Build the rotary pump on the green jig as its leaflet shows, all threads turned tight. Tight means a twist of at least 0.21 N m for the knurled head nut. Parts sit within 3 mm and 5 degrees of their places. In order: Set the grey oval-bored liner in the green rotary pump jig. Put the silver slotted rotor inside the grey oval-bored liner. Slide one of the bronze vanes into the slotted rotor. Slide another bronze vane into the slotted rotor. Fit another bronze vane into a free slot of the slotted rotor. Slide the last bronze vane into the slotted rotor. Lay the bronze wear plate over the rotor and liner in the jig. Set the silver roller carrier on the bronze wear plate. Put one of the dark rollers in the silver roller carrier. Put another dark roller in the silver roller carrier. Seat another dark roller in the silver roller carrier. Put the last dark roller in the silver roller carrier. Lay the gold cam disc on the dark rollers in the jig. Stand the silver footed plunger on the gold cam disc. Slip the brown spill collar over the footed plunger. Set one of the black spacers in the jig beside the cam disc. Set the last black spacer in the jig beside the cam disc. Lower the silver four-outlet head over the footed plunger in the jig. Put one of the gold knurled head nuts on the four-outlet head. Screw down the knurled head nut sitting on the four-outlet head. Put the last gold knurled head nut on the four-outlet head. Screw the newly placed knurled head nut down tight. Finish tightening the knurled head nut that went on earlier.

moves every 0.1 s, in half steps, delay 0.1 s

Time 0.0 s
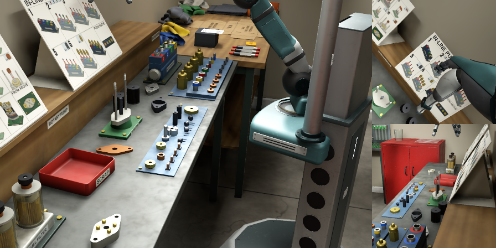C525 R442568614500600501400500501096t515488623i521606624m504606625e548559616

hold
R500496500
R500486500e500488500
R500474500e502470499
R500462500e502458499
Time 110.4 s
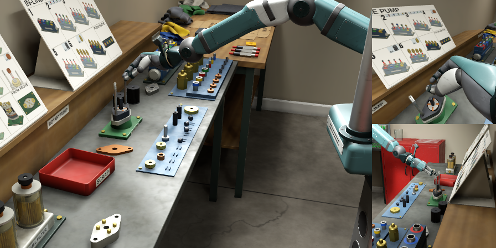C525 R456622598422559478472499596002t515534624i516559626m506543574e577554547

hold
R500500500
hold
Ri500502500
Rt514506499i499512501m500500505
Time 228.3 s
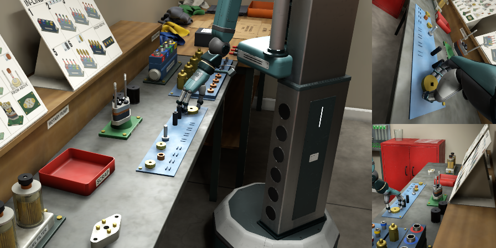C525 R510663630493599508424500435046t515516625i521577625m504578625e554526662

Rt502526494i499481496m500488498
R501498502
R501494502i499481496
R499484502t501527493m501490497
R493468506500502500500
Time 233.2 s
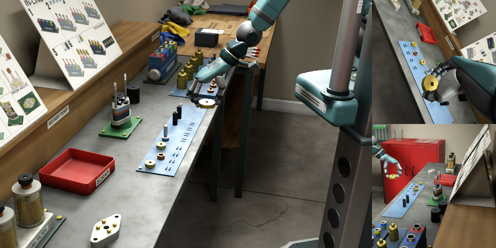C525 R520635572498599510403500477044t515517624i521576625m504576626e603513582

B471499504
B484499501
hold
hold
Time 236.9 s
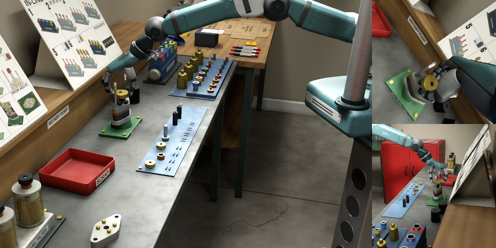C525 R451636595499600510400499500044t516517625i521576625m504576625e565561583

hold
Rt501527494
hold
hold
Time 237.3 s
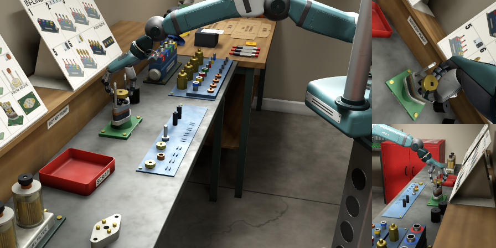C525 R451636595499600510400499500044t516516625i521576625m504576625e566561583

R500504500
R501508502499500498500
R501508502
R500506500
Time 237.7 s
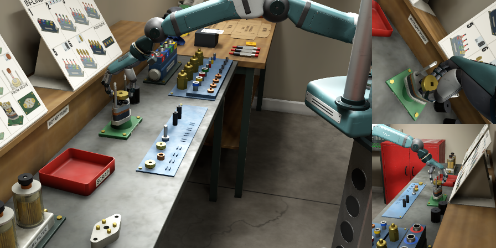C525 R451638595500600510400500500044t515516625i521576625m504576625e565562583

R500504500
R500506500
R500506500
R502506499
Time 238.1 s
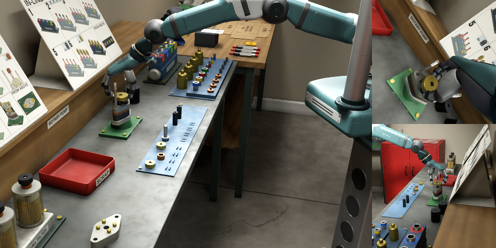C525 R451639595500600510400500500044t515516625i521576625m504576625e565563583

hold
hold
hold
Rt502525494i499484496m500491497
Rt501511499i499493499m500496499
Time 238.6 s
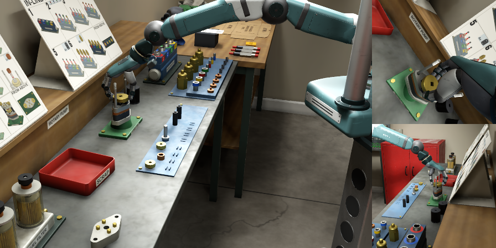C525 R451640595500600510400500500044t515516625i521576625m504576625e565563583

Rt500499500i500501500m500501500
Rt500497500i500503500m500503500
Rt500496500i500504500m500504500
Rt500492500i500508500m500508500
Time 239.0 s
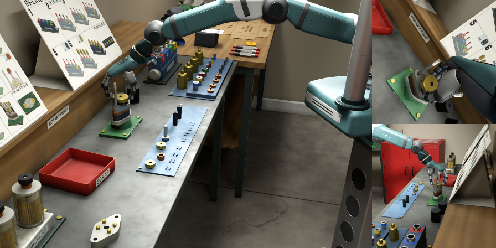C525 R451640595500600510400500500050t515514625i521579625m504578625e565563583

Rt500495500i500506500m500506500
Ri500503500m500503500
Rt500501500
R500488500
R500472500t500502500i500498500m500497500
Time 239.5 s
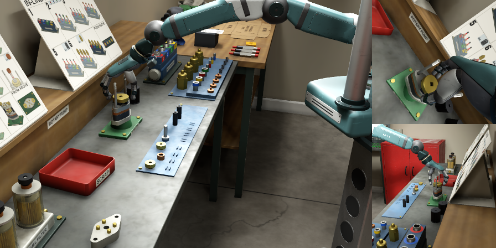C525 R451640595500600510400500500061t515509625i521585625m504584625e565563583

R502448499t500511500i500488500m500488500
R508430498t500511500i500488500m500488500
R523420487t500511500i500488500m500487500
R543424475498502501500t500511500i500495500m500494500
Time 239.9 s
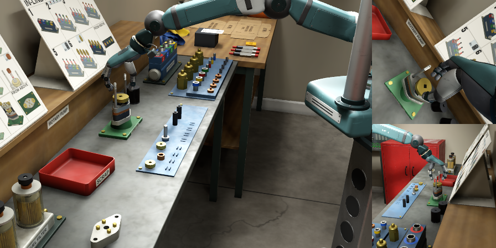C525 R452630595500600510400500500043t515517625i521575626m504575626e567558583

R562448464496502499500t500503500i500494500m500494500
R579478455494502500500t500504500
R586506451493502498500t500504499i500497499m500498499
R585524449493502498500t500502500i500498500m500499500
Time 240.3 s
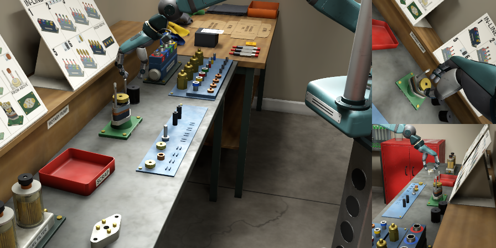C525 R464619588499600507400499501027t515525625i521567626m504566626e577539580

R580542452493502498500t500502500
R573556456493502498500
R560570462
R548580470496500499500
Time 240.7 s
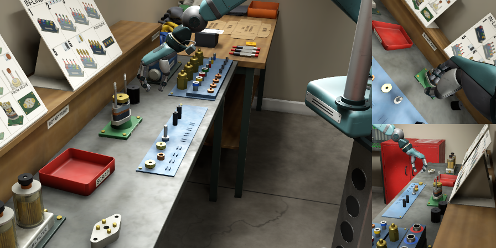C525 R481627578500600502400500502023t515528625i521566626m504566626e585528576

R530580481
R518572489
R507556496
R503542497
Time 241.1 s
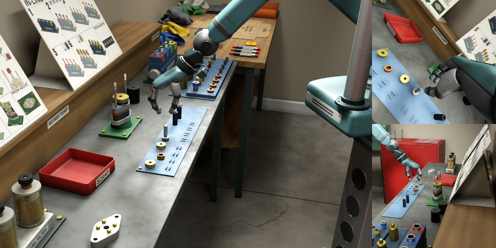C525 R488643574500600500400500502022t515528625i521565626m504566626e583531575

R502524499
R500508500
hold
R500500500
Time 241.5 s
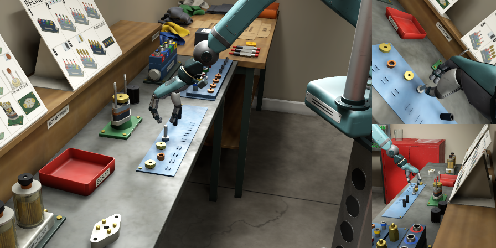C525 R488649573500600500400500502022t515528625i521565626m504566626e580534575

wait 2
R500508500
R500518500
R500524500
R500522500
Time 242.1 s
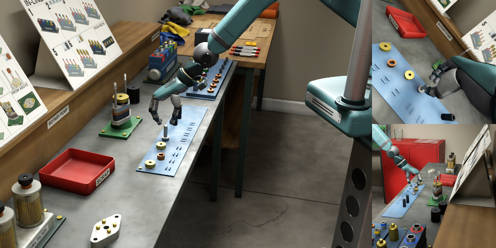C525 R488651573500600500400500502022t515528625i521565626m504566626e579535575

R502518499
R502514499
R500508500
hold
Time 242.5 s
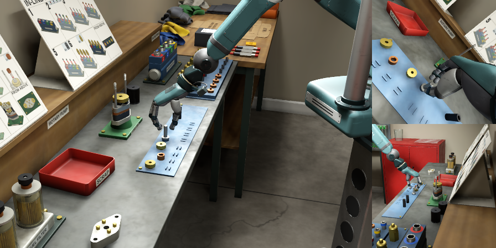C525 R488655573500600500400500502022t515528625i521565626m504566626e577538575

hold
hold
Rt500505500i500494500m500494500
hold
Rt500506500i500494500m500494500
